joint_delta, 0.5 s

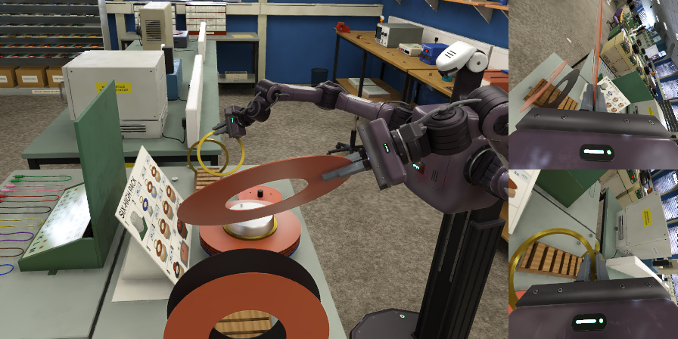R joints 103 54 -91 74 -71 -47 78, 691 -502 1113, 58 -62 -52, 2 -63 78, 9. L joints 112 55 -62 63 -73 3 128, 684 366 1348, 84 -34 -43, 4 -74 67, 2. Torso joints 688. Base. Camera 1021 968 1680, -28 -85 -44, -95 30 2

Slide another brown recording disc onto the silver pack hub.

R508491551520432569612491 L304576580754629521694498 T499 B500500500
